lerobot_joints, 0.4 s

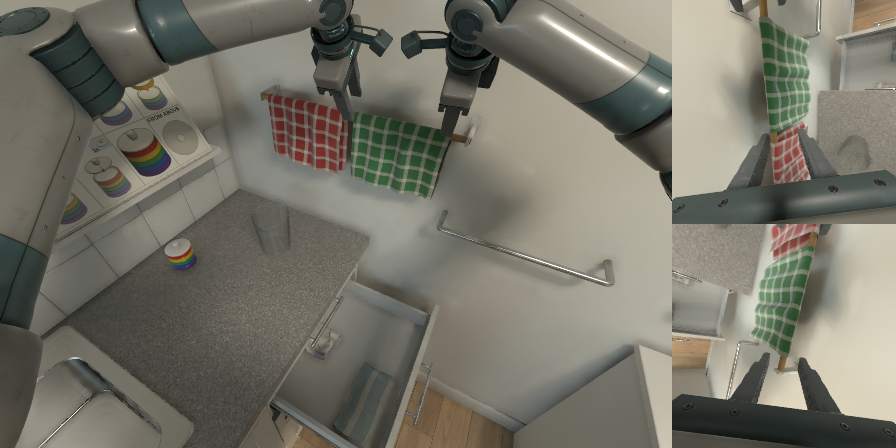R joints 94 22 -68 93 56 -104 -18, 764 -111 1422, 60 -11 -79, 77 -17 61, 49. L joints 107 26 -90 86 76 -75 -39, 802 95 1423, 60 -10 -80, -78 17 -60, 49. Torso joints 939. Base. Head 10 42. Camera 141 15 1671, 73 13 -67, 17 -99 0
{"right_j1.pos": 94.2, "right_j2.pos": 21.6, "right_j3.pos": -68.4, "right_j4.pos": 92.5, "right_j5.pos": 56.3, "right_j6.pos": -103.7, "right_j7.pos": -18.2, "right_grip.pos": 39, "left_j1.pos": 107.2, "left_j2.pos": 25.8, "left_j3.pos": -89.7, "left_j4.pos": 85.7, "left_j5.pos": 75.5, "left_j6.pos": -75.3, "left_j7.pos": -39.0, "left_grip.pos": 39, "t1.pos": 939.4, "forward.pos": 0.0, "left.pos": 0.0, "turn_left.pos": 0.0, "pan.pos": 9.9, "tilt.pos": 42.0}

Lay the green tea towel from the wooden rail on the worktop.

{"right_j1.pos": 95.1, "right_j2.pos": 15.5, "right_j3.pos": -68.3, "right_j4.pos": 75.8, "right_j5.pos": 60.0, "right_j6.pos": -105.4, "right_j7.pos": -20.1, "right_grip.pos": 39, "left_j1.pos": 104.4, "left_j2.pos": 16.9, "left_j3.pos": -87.3, "left_j4.pos": 61.1, "left_j5.pos": 85.6, "left_j6.pos": -76.6, "left_j7.pos": -63.0, "left_grip.pos": 39, "t1.pos": 939.5, "forward.pos": -0.1, "left.pos": 0.0, "turn_left.pos": 0.0, "pan.pos": 9.8, "tilt.pos": 42.0}
